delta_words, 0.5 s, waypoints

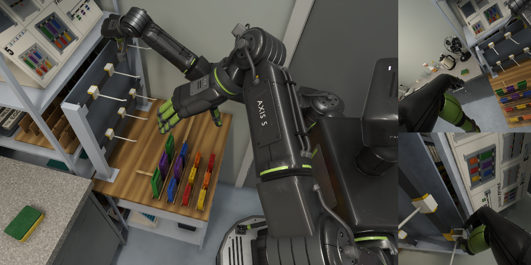R -261 591 834, 3 81 59, -96 -13 24, 7, tips 15 30 124, 15 61 125, 7 44 63, -10 42 56, -22 41 51. L 1 462 370, 0 100 0, 100 0 -2, 96, tips 15 12 123, 21 -106 124, 4 -106 125, -13 -107 122, -28 -104 102. Base. Camera 1044, 3 80 59, 100 -4 0

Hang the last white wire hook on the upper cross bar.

R left 1 down 32 away 1 tipaway 1 close 7t501513496i502487496m500500500r500499500l500500500 L right 0 B500500500
